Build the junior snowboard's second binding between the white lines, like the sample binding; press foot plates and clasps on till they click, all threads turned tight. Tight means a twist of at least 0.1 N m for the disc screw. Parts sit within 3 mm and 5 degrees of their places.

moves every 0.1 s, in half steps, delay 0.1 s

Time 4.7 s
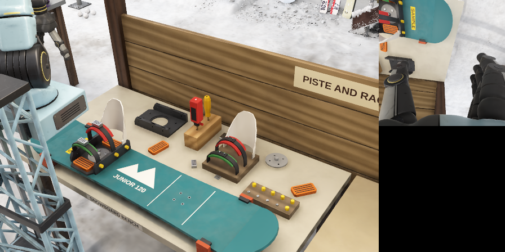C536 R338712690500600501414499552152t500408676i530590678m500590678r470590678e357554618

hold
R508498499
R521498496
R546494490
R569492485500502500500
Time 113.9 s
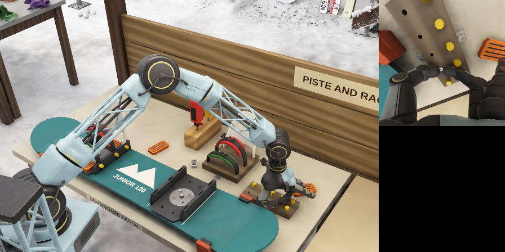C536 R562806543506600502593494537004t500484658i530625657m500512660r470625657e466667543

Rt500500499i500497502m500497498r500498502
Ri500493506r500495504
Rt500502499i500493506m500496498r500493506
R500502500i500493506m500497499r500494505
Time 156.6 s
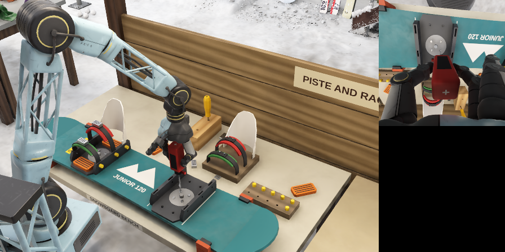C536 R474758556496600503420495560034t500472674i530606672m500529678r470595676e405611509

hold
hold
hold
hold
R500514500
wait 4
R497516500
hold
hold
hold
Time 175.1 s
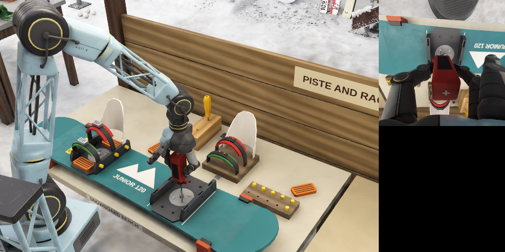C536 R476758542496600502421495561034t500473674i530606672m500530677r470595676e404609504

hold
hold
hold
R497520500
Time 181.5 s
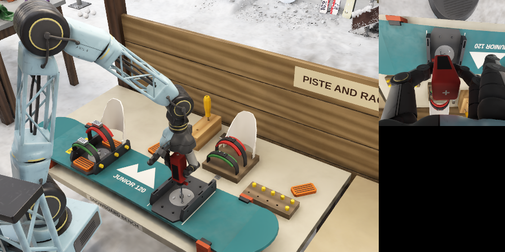C536 R476758542496600502421495561034t500472674i530606672m500530678r470595676e404609504

R498504496
R501504496
R504504498
R504504501
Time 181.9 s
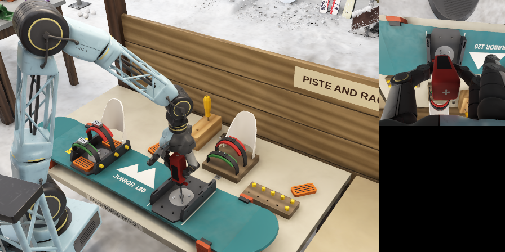C536 R476758541496600502421495561034t500472674i530606672m500530678r470595676e404609504

R505504504
R502504504
R499504504
R496504505
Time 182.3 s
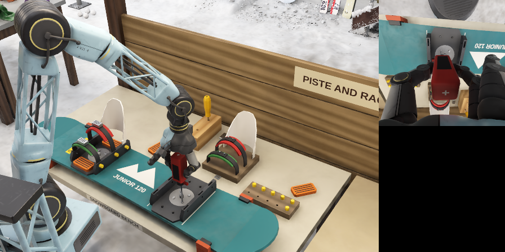C536 R477758542495600503421495561034t500472674i530606672m500530677r470595676e405609504

R495504504
R494504501
R494504498
R495504496
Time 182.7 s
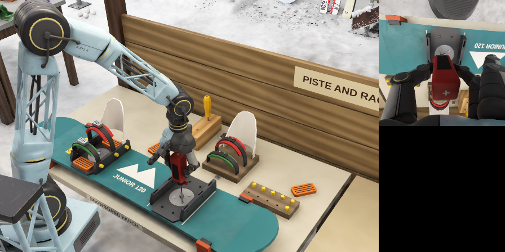C536 R476758542496600502421495561034t500472674i530606672m500530678r470595676e404609504

R495504496
R498504496
hold
R501506498
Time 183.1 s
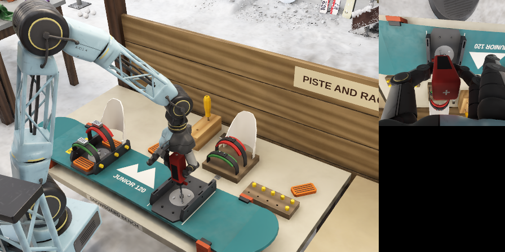C536 R476758542496600502421495561034t500472674i530606672m500530678r470595676e404609504

hold
R502508501
hold
hold
R500510500
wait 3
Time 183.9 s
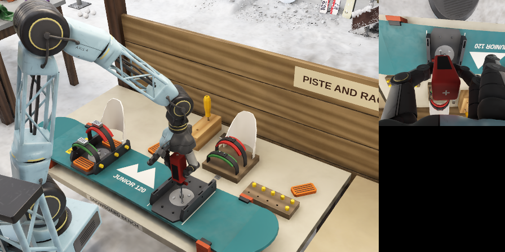C536 R476758542496600502421495561034t500472674i530606672m500530677r470595676e404609504

hold
hold
R498512499
hold
hold
hold
hold
R500514500
hold
hold
hold
R498516499
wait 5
R497514500
R497512500
R497506500
R498498499
R498488499
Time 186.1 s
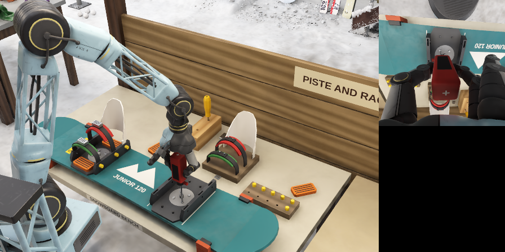C536 R476758542496600503421495561034t500472674i530606672m500530677r470595676e404609504

R498478499
R500474500
R500470500
hold
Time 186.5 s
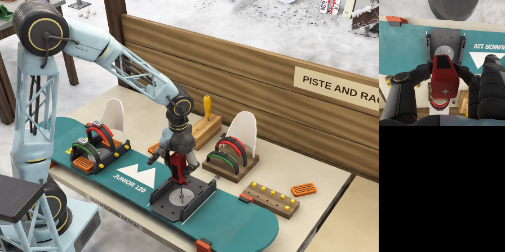C536 R476757542495600502421495561034t500471675i530606672m500529678r470595676e403609503

R500498500
R502506501
R500504500
hold
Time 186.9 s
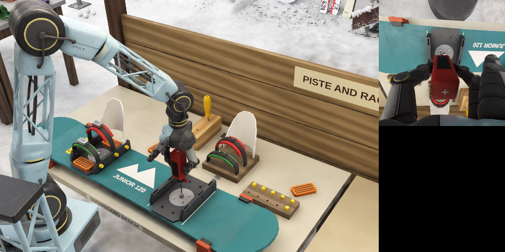C536 R476755542496600502421495561034t500472675i530606672m500529678r470595676e402609502

hold
hold
R498502499
R497506500500498500500
R497512500
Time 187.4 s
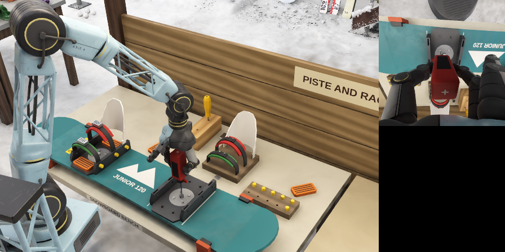C536 R476755542496600502421495561034t500472675i530606672m500529678r470595676e402609503

R497512500
R497512500498500499500
R498510499
R498512499
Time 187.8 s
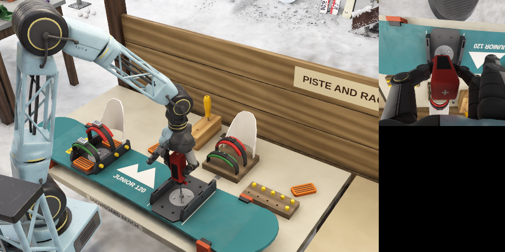C536 R476758542496600502421495561034t500472674i530606672m500529678r470595676e403609504

R500514500
R500514500500500500500
hold
hold
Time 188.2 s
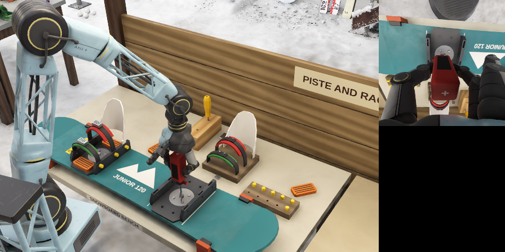C536 R476758542496600502421496561034t500472674i530606672m500530677r470595676e404609504

hold
hold
hold
R498516499
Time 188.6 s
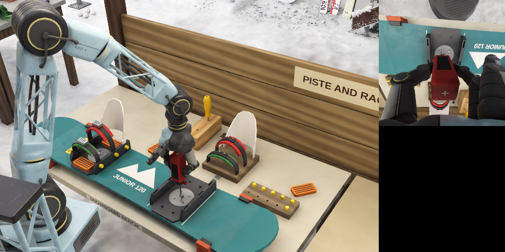C536 R476758542496600502421496561034t500472674i530606672m500530677r470595676e404609504

hold
hold
hold
hold
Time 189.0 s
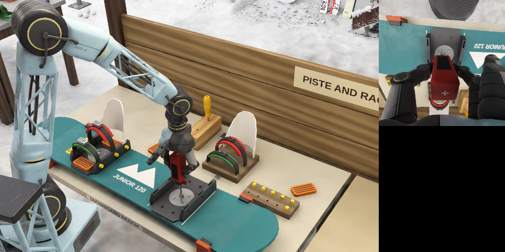C536 R476758542496600502421496561034t500472674i530606672m500530677r470595676e404609504

hold
hold
R498518499
hold
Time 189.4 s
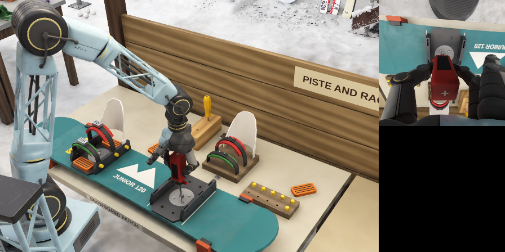C536 R476758542496600502421496561034t500472674i530606672m500530677r470595676e404609504

hold
hold
hold
R497520500
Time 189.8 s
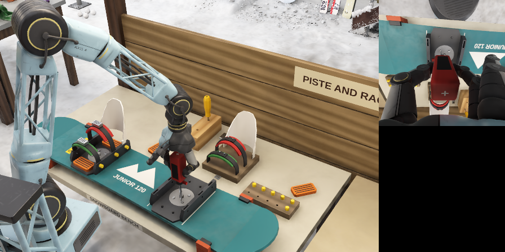C536 R476758542496600502421496561034t500472674i530606672m500530677r470595676e404609504

hold
hold
R498520499
hold
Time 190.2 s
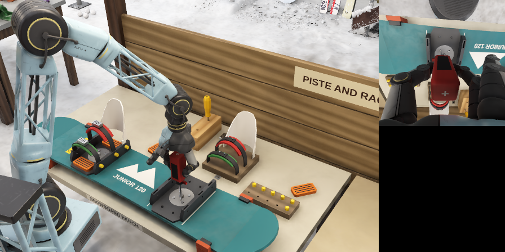C536 R476758542496600502421496561034t500472674i530606672m500530677r470595676e404609504

hold
hold
R498516499
R498512499
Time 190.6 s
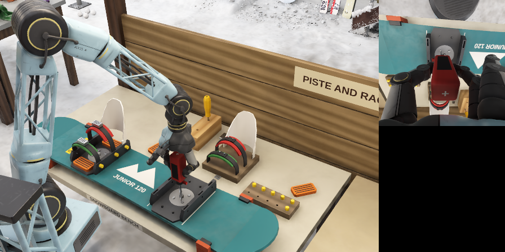C536 R476758542496600502421496561034t500472674i530606672m500530677r470595676e404609504

R498508499
R498504499
R497504498
hold
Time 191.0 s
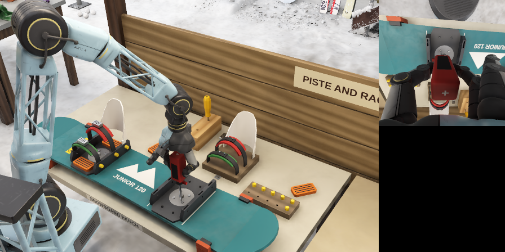C536 R476758542496600502421496561034t500472674i530606672m500530677r470595676e403609504

R500504497
R503506500
hold
R502504504
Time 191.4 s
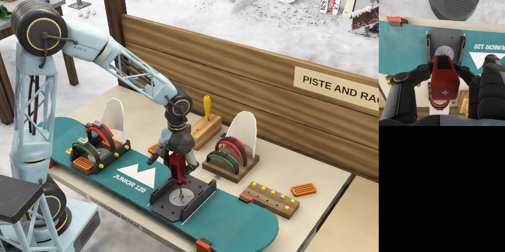C536 R476758541496600502421496561034t500472674i530606672m500530677r470595676e403609503

hold
R498506503
R494506501
R493504499
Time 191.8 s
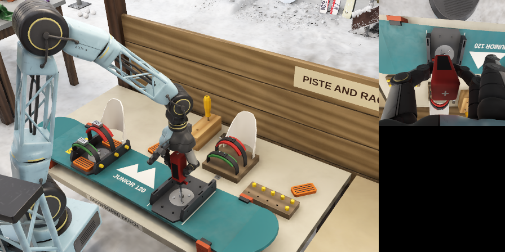C536 R476758542496600502421496561034t500472674i530606672m500530677r470595676e404609504

R497506498
R498506496
R500506497
R500508500
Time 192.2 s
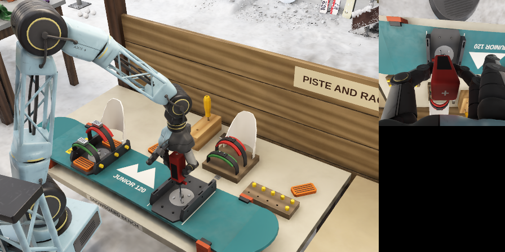C536 R475758542496600502421496561034t500472674i530606672m500530677r470595676e403609503

R502510501
R502512501
hold
hold
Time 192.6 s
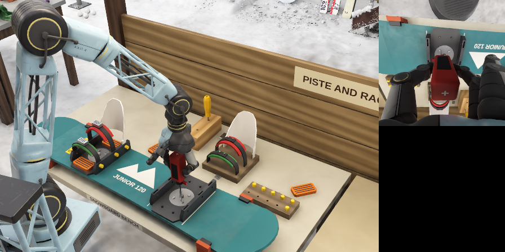C536 R476758542496600502421496561034t500472674i530606672m500530677r470595676e404609504

hold
R498514499
hold
hold
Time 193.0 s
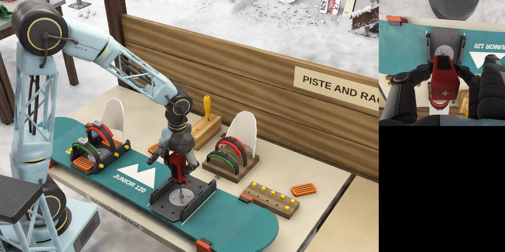C536 R476758542496600502421496561034t500472674i530606672m500530677r470595676e404609504

hold
hold
R498516499
hold
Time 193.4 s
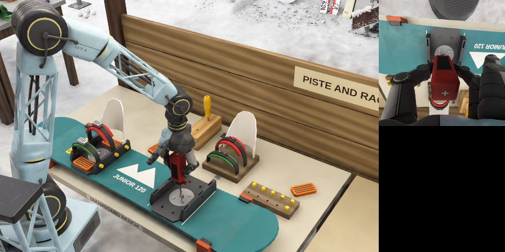C536 R476758542496600502421496561034t500472674i530606672m500530677r470595676e404609504

hold
hold
hold
hold
